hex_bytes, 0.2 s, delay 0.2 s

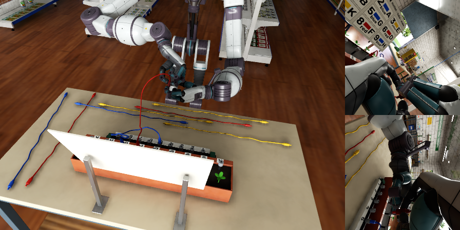R 10 619 899, -30 62 -73, 90 -6 -42, 0, tips 23 41 132, 28 67 135, 9 55 79. L 4 634 912, -89 0 46, 46 -1 89, 14, tips 25 -34 133, 28 -82 135, 9 -54 90. Base. Camera 861, 3 66 75, 100 -4 0

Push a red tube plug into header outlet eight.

7CA7F97F4800800800FFF8008008008008008008008008008028087C8800800800E55800800800800800800800800800800800800
